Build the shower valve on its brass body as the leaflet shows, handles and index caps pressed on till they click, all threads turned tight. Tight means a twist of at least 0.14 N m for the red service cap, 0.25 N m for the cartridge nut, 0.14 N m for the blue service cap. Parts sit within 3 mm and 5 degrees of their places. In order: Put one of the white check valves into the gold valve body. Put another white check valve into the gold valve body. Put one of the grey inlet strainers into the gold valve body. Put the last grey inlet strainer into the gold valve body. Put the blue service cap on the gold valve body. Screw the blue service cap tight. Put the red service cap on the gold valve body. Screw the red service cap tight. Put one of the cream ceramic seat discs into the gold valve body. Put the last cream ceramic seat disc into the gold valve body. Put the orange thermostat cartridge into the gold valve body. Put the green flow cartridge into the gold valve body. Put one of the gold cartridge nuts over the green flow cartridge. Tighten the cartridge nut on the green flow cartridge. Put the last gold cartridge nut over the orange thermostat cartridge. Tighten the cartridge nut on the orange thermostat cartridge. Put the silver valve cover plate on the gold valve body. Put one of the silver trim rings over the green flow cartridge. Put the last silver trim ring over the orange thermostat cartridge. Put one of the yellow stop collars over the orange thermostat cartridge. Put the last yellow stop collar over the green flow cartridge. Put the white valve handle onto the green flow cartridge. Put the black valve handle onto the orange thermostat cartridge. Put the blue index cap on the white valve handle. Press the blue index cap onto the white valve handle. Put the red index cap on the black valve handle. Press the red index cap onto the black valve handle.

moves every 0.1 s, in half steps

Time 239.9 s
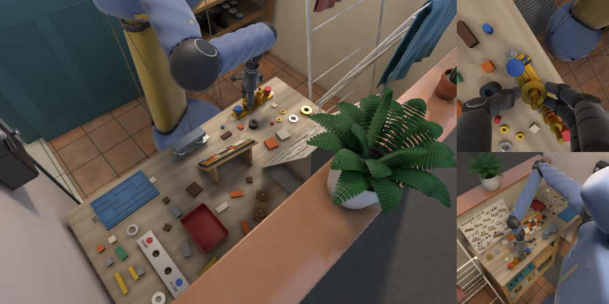C556 R528734476500600503496497600041t500468676i515531678m485531678e484607384

hold
R496498504500502500500
hold
hold
R496498502500520500500e492498497
R494498502500536500500
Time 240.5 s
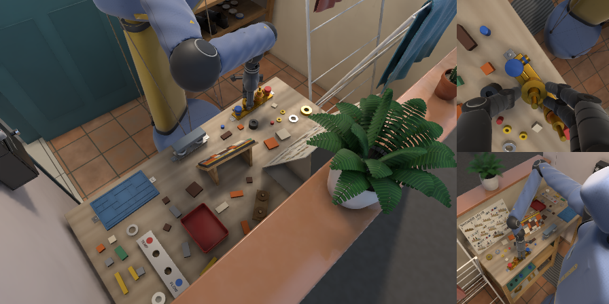C556 R528734476500600503503497600040t500468676i515532678m485530678e484607384

R496498504500528500500
hold
R500498502
hold
R500498502500502500500t500516495i500488497m500489497
Rt500505499i500496499m500496499
R498496502t500499500i500501500m500501500
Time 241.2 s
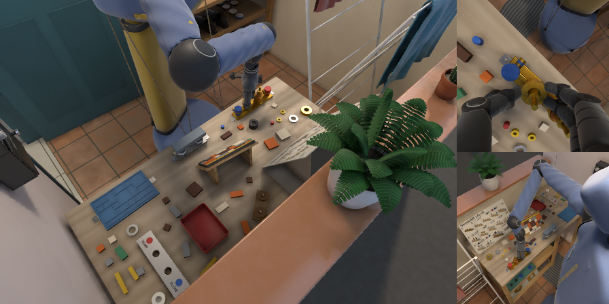C556 R527734476501600503515497599040t500468676i515531678m485531678e483608384

R498494502t500498500i500502500m500502500
R500492502t500497500i500503500m500503500
R500488504
R498484504500494500500
R500484502500460500500i500501500
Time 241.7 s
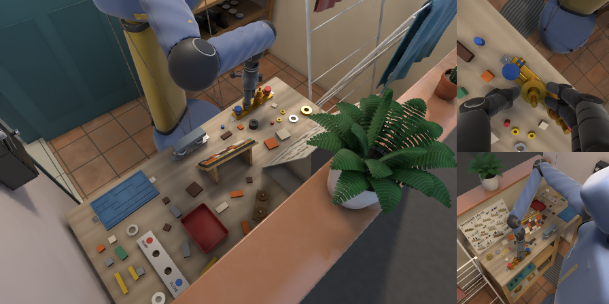C556 R527733476501600503514497599047t500464676i515534678m485534678e483606384

R502484502500424500500t500499500i500501500m500501500e504480500
R502488504500404500500
R500492504500400500500
R498498502500400500500e504492500
R500498502500402500500
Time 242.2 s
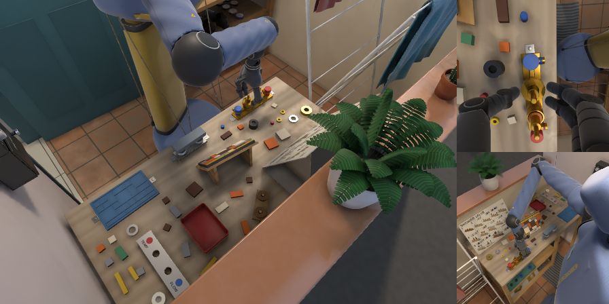C556 R527731476498600502437497578049t500464676i515535678m485535678e486603385

R502498504500402500500
R500506506500402500500e512500505
R500516504500404500500t500502500i500498500m500498500
R498518504500434500500t500505500i500495500m500495500e508504503
R498512504500472500500
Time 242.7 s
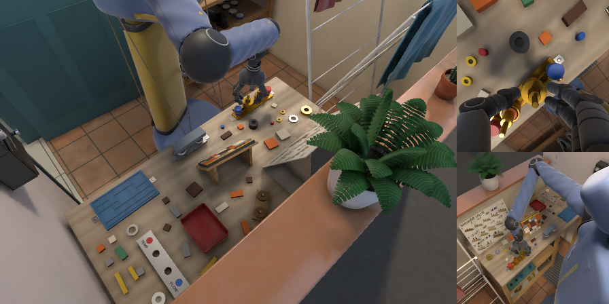C556 R528734477497600500400497508046t500465676i515533678m485534678e491603387

R498504502t500504500i500495500m500500501
Rt500507499i500494499m500494499
Rt500517494i500486496m500486496
Rt500527490i500479493m500478493
Rt500527489i500479493
Rt500528490i500478493m500478493
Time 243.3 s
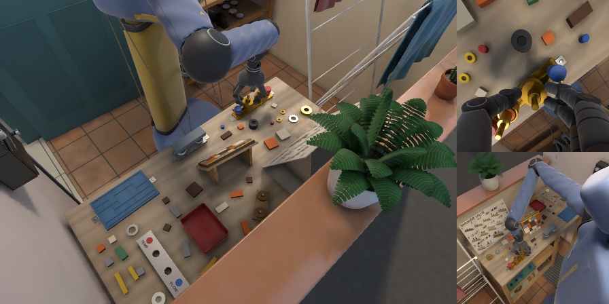C556 R528735477497600500400497505040t500469676i515531678m485531678e491603387

Rt500527490
hold
R498498502500500500500
R498498502500516500500
R498498502500534500500
R498498502500544500500
R498498502500546500500
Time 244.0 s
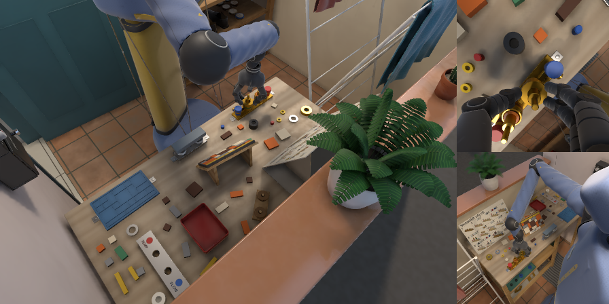C556 R528735477497600501403497525039t500469676i515530678m485530677e489604386

R498498502500534500500
hold
hold
R498496502t500523492i500481495m500482495
Rt500510497i500492498m500492498
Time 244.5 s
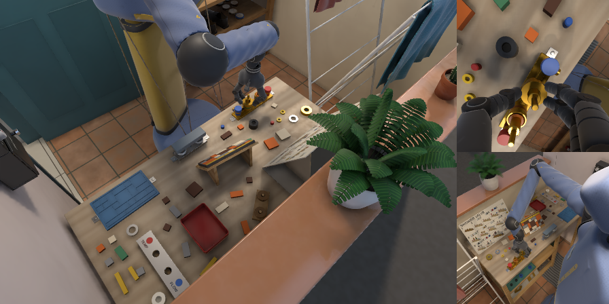C556 R528735477498600502407497537040t500469676i515531678m485531678e488605386

Rt500499500i500501500m500501500
Rt500498500i500502500m500502500
R500496504t500498500i500503500m500503500
R500492504t500498500i500503500m500503500e500490500
R500478502t500498500
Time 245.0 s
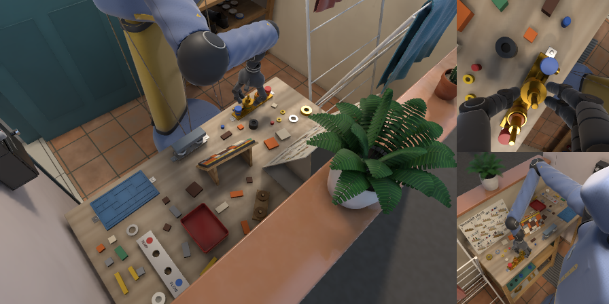C556 R528734477497600502408497538048t500465676i515535678m485534678e489604386

R502456502t500496500i500504500m500503500
R516428501t500495500i500505500m500505500
R534412500498498500500
R564420500498494500500t500497500
R590446500500492500500e539458520
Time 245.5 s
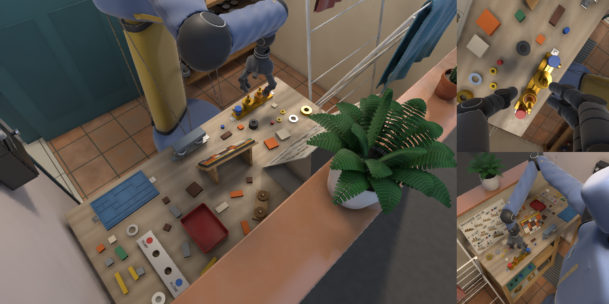C556 R537716476498600501407498536058t500459676i515539678m485539678e490593386

R606476497500492500500e548476525
R610498497500492500500e552494529
R610514497500492500500e556504532
R610518497500492498500
R608522495500492498500
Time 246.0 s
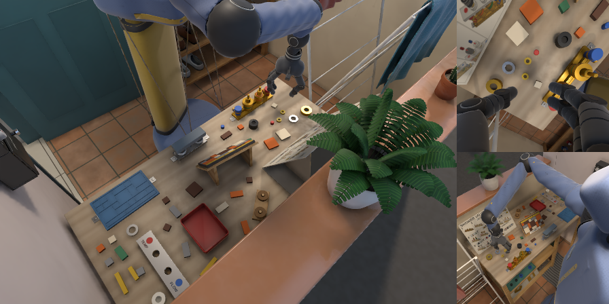C556 R566718475497600502404497529058t500459676i515540678m485540678e505590395

R606526497500490498500
R606532497498492498500
R600538498498492498500e557522544
R584548499500492496500e551524541
R564554498500494496500
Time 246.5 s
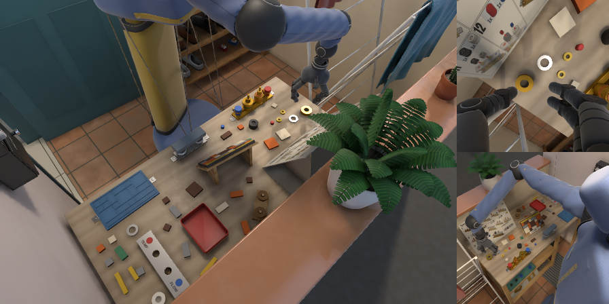C556 R592729474496600501402496522058t500459676i515540678m485540678e521595406

R536552500
R516540499
R504532502
R500520502
R498508502
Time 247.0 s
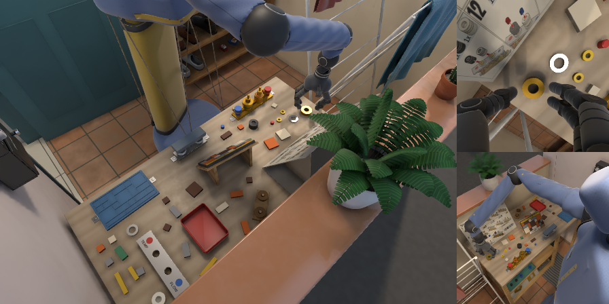C556 R596738473497600501402497521058t500459676i515540678m485540678e525602410

R498502502
hold
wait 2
R498504502498498500500
R500510504
R500516504
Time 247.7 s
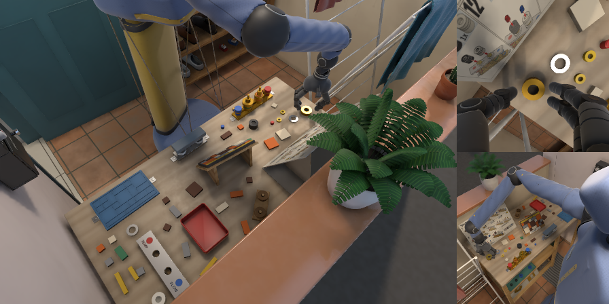C556 R596740474497600500402497520058t500459676i515540678m485540678e525603410

R500518502t500503500i500496500m500496500
R498518502t500511500i500488500m500489500
R498512502m500489500
R500506502t500500501i500499500m500499500
R500502502t500502499i500499499m500499499
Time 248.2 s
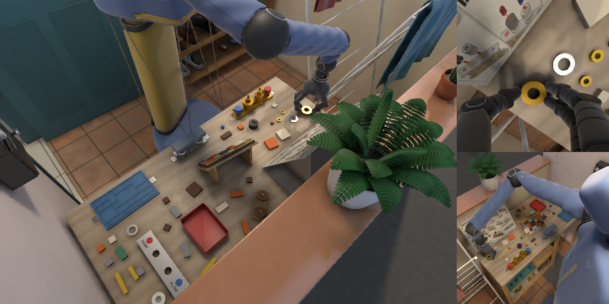C556 R596744474497600500402497520044t500466677i515532678m485533678e526605411

Rt500507498i500495499m500495499
Rt500512497i500491498m500491498
hold
Rt500512497i500490498m500490498
hold
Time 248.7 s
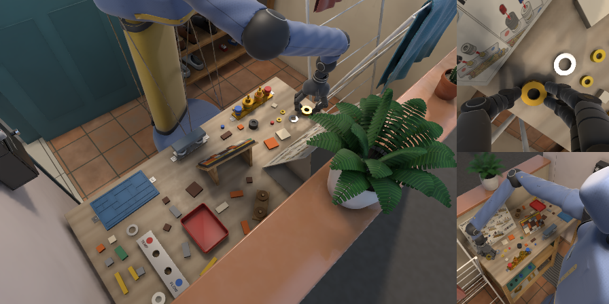C556 R596744474497600500402497520042t500467676i515531678m485532677e526606411

Rm500490498
R498494502
R496478504
R490460505
R465444512500498500500
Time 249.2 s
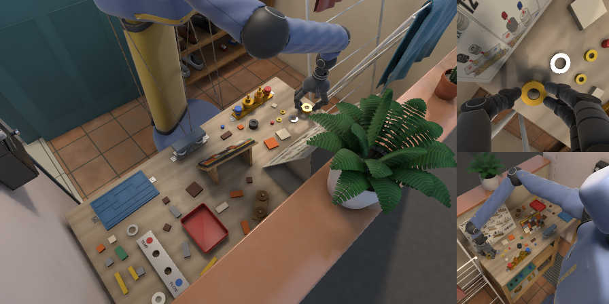C556 R595739474498600500402498520041t500467676i515531678m485531678e525604410

R433438520500496500500e470462470
R411442526500492500500
R404448528500492500500
R400456530500492502500
R402456530500492502500
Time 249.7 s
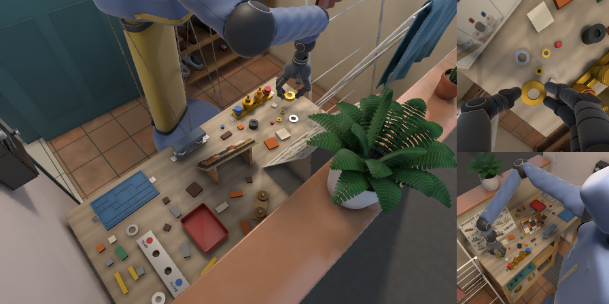C556 R571726480499600500401499514041t500467676i515531678m485531678e515596401

R402456530500492504500
R400454530500492504500e473476480
R400454530500492502500e473474482
R404460530500492502500
R421494523500492502500
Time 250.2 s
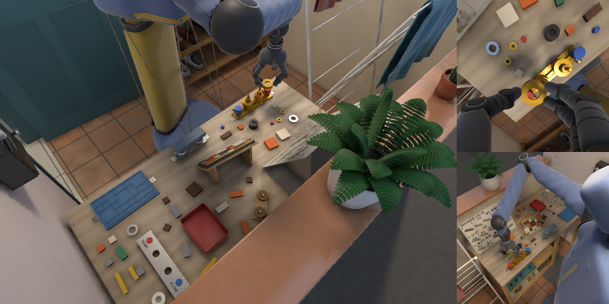C556 R546715487499600500400499507041t500467676i515531678m485531678e508590396

R445528516500494504500
R473544510e500534502
R492540505e500526500
R498528502e498518500
R496518502
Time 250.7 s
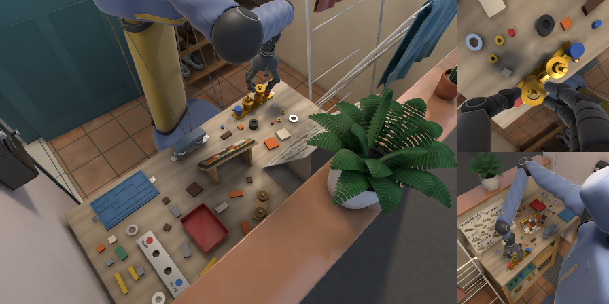C556 R541725488497600500400497505041t500467676i515531678m485531678e508596396

R498508504
hold
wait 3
R498498502
R498500502
R498504504500500498500
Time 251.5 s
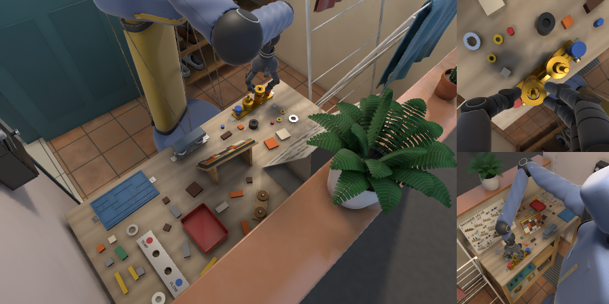C556 R541726489497600500400497505041t500467676i515531678m485531678e508597396

R498504504
R498506502
R498508502
R498508502
R498508502
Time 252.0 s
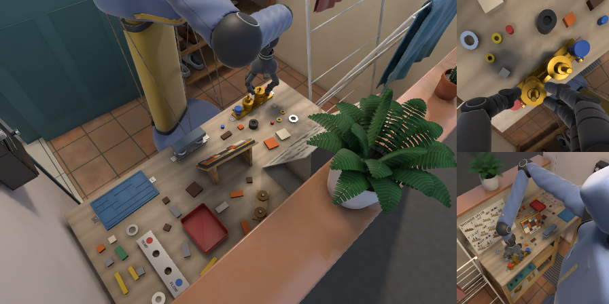C556 R541729489498600500400498505041t500467676i515531678m485531678e508599396

R500508502
R500510502
R498508504
R498508504
R498508502
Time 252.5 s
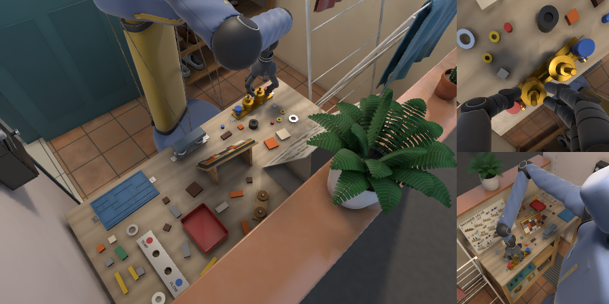C556 R541732489498600500400498505041t500467676i515531678m485531678e508602397

R498508502
R500506502
R498496502
hold
hold
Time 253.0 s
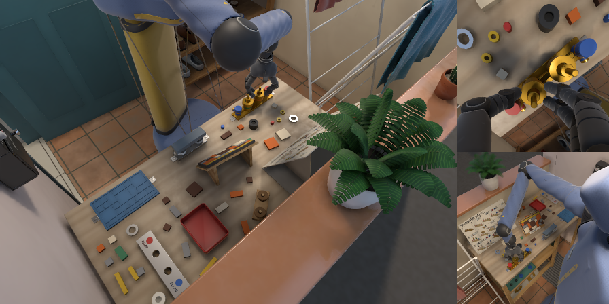C556 R541733489498600500400498505041t500467676i515531678m485531678e508602396

hold
hold
hold
R500498502500540500500t500514496i500489497m500489497
R498498502500580500500t500519495i500485496m500485496
R498498502500598500500t500519494i500484495e481514491
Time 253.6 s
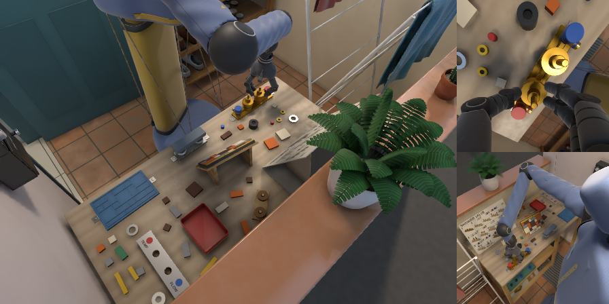C556 R541733488498600501409498541040t500468676i515530678m485531677e506604395

R498498502498600500500t500520494m500484496
R498498504498600500500
R498498504500598500500e479516489
R498498502500598500500
R498498504500600500500
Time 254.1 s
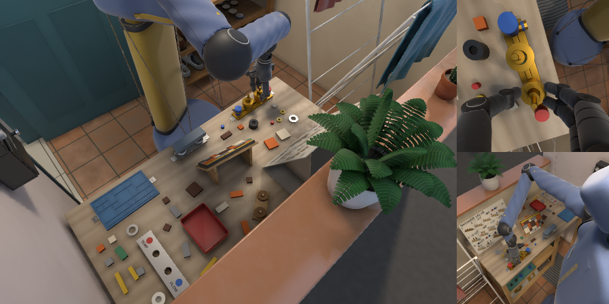C556 R540733488500600502476498597040t500468676i515530678m485530678e503608394

R498498504500596500500t500517495i500487496m500487496e484514493
R500498504500566500500t500507499i500494499m500495499
R502496502500528500500t500499500i500501500m500501500
R502492502t500498500i500502500m500502500
R500488502t500498500i500503500m500503500
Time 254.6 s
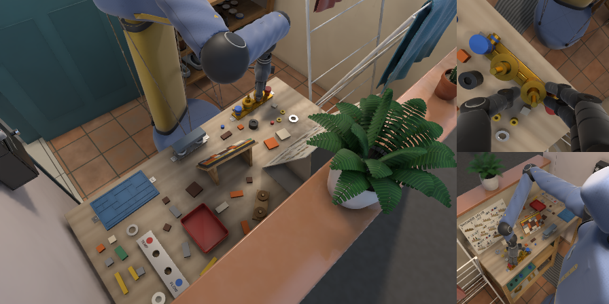C556 R541732489501600503515497599045t500465677i515532678m485532678e501609393

R500484502
R500480502500496500500m500498500
R500484502500468500500t500506499i500496500m500496500
R500490502500430500500t500502500i500499500m500499500e504484502
R500496502500406500500t500505499i500497499m500498499e508482503
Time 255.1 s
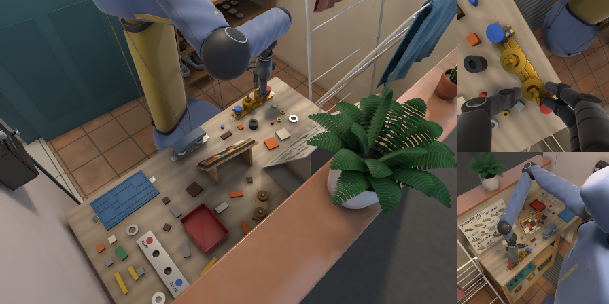C556 R541729488500600503481497598041t500468676i515531678m485531678e502606393

R500496502500400500500t500511497i500491498m500491498
R500498504500402500500t500503500i500498500m500498500
R500498504500402500500t500508498i500493499m500493499e510488505
R500498504500400500500t500494502i500503501m500504501
R500496504500400500500i500503501m500504501
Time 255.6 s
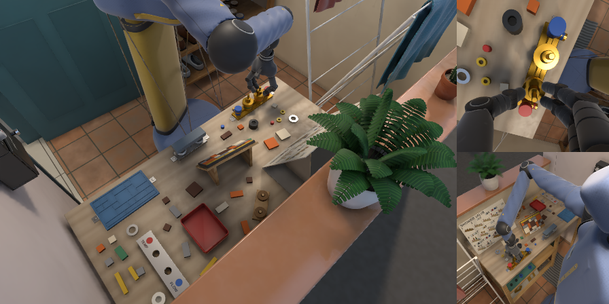C556 R541729489498600501411497545031t500473675i515526677m485526677e505603395

R498496504500400500500t500494502e510488505
R498496504500402500500
R498498504500402500500e510486505
R498498504500402500500
R500498504500400500500
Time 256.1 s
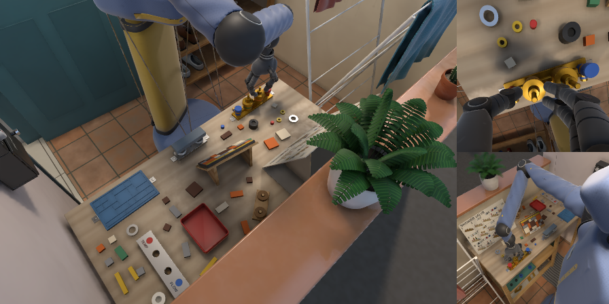C556 R541729489498600499409498458038t500469677i515529678m485530678e509599397

R498498504500400500500e506490504
R496498504500400500500
R496498504500400500500e504484500
R498496502502402500500
R498496502500402500500
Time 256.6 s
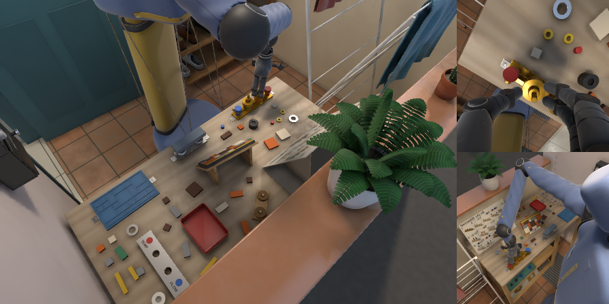C556 R541729489499600498478498402038t500469677i515529678m485530678e512596399

R496498502500402500500e498492498
R498498502500402500500
R498498502502404500500
R498496502502406500500
R496496502500406500500e498482496
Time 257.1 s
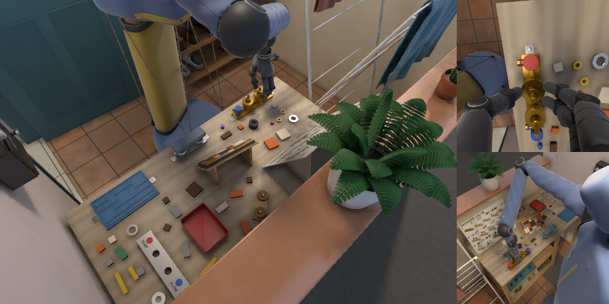C556 R540729489502600498562498422038t500469677i515529678m485530678e512594399

R498502502500430500500
R500512502500468500500
R498514502500516500500
R500504504500562500500
R500502502500590500500e494514496
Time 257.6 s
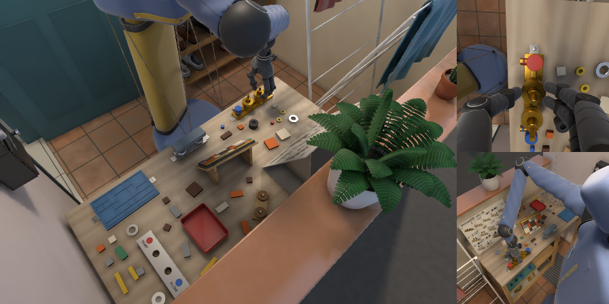C556 R540731489501600499558498419040t500468677i515530678m485530678e512594399

R500502502498598500500
R500500502498600500500
R502500504498602498500e496514496
R500500502498602498500m500498500
R500500502500602500500t500502499
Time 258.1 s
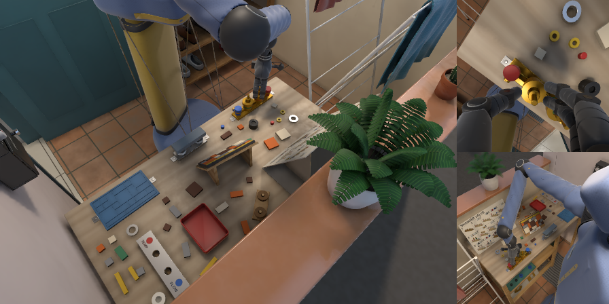C556 R541731489500600498472498404041t500468677i515530678m485531678e512597399

R500500502500600500500e485516489
R500500502500600500500m500497500
R500500502498602500500t500502500
R500500502498602500500e485516489
R500500502500600500500t500503500m500496500
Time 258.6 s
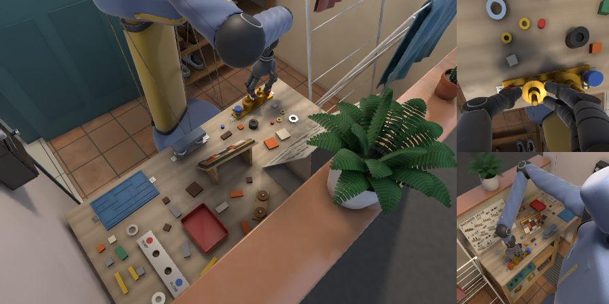C556 R541731489498600499407498463041t500468677i515531678m485531678e510601398

R498500502500602500500i500498500e479514487
R498500502500602500500
R498500502500600500500
R498500500498602500500m500496499e479516487
R498500502498602500500i500497500m500496499
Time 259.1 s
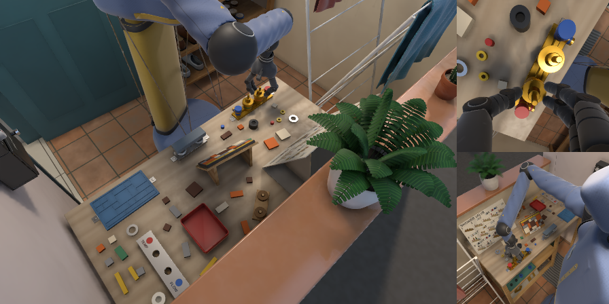C556 R541731489498600501414497551040t500469677i515531678m485530679e506604395

R498502502498602498500
R498502502500602498500m500496499e477514487
R498500502500602500500m500496499
R498500502500600500500
R498502502500602500500i500497499
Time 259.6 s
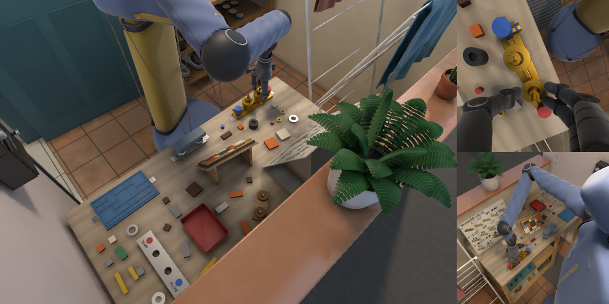C556 R541731488500600503487497599039t500468677i515530678m485530678e502608393

R498502502500600500500e486512495
R498500502498600500500
R498500504498598500500t500504499
R498500504498598500500
R498500502500596500500e490510497
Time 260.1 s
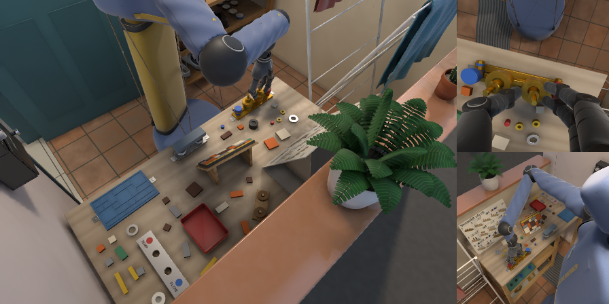C556 R540731489502600502569498572039t500468677i515529678m485529678e500612393

R498502502500596498500
R498500504498596498500t500505499i500498500
R498500504498598500500e498514500
R500502504500596500500m500498499
R500500504500592500500
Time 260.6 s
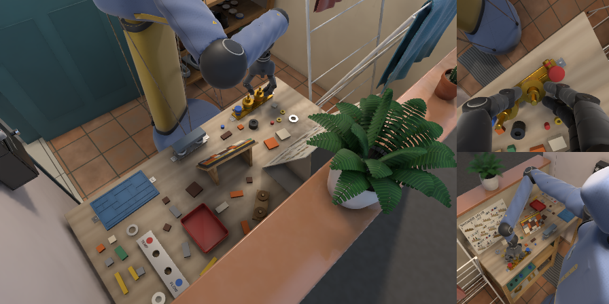C556 R540732489503600500600497495039t500468677i515529678m485529678e500614393

R500500504500562500500e498506500
R500502502500528500500t500506499i500499500m500498500
R500500502
hold
Rt500503499i500501500m500501500
R500494502i500502500e498490498
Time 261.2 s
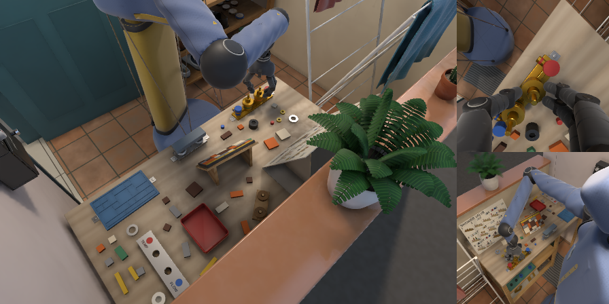C556 R540732489503600500597498476039t500468677i515530678m485529678e500615394

R500488502500496500500t500505499i500499500m500499500e502476498
R500488502500466500500m500499500e500476496
R498492502500430500500i500499500e494486494
R498494502500410500500t500499500e489490491
R498494502500406500500t500497501m500501500
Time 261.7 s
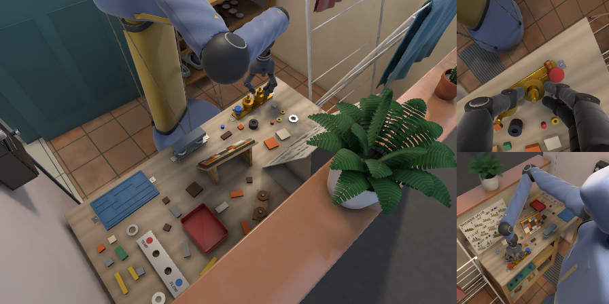C556 R540730489502600501598497518035t500472676i515529678m485529678e501610393

R500496500500406500500
R500498500500404500500t500498500e492490493
R500498500500404500500
R500496502500406500500t500499500e496488494
R500498504500406500500
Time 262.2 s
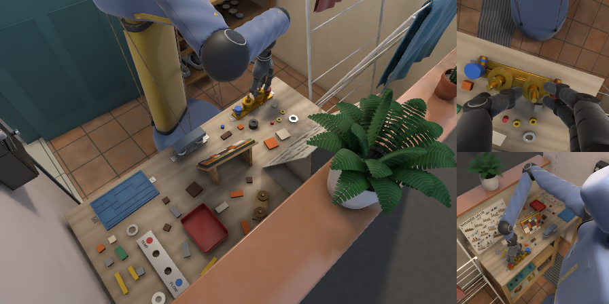C556 R540730488501600502549497587038t500469676i515529678m485530678e501607393

R500498502500404500500e500490498
R500498502500402500500
R502496502500402500500e504486500
R502498504500402500500
R502498504500400500500e508484501
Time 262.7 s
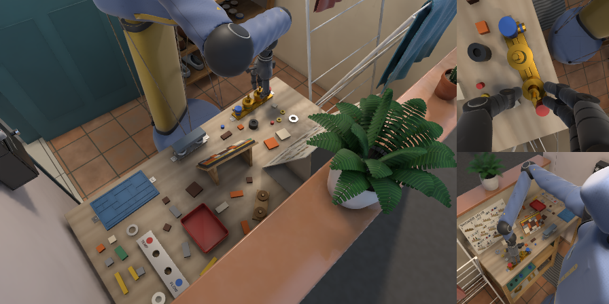C556 R541730489500600502463498593039t500469677i515529678m485530678e504604394

R500498504500402500500
R500496502500402500500
R498496504500402500500e508486503
R498498504500400500500
R500498504500402500500
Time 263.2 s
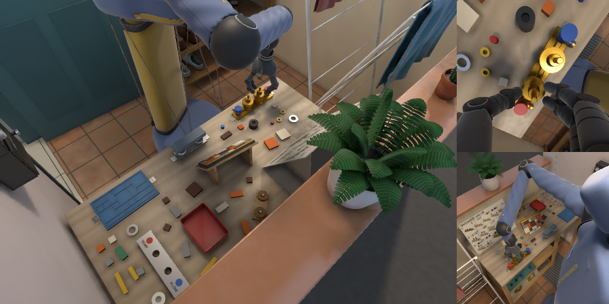C556 R541730489498600501404498527039t500469677i515529678m485530678e507600396

R500498504500402500500e510488507
R498496504500402500500
R498496504500402500500e508484503
R498498504500402500500
R498498504500402500500
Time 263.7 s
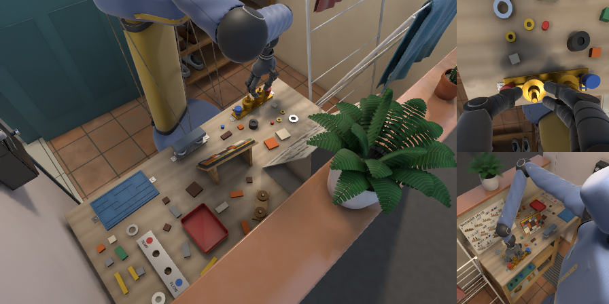C556 R541730489498600499419498441039t500469677i515529678m485530678e511597398

R496498504500402500500e504488502
R496498502500402500500
R498496502500400500500e502484500
R498498504500400500500
R498496504500402500500
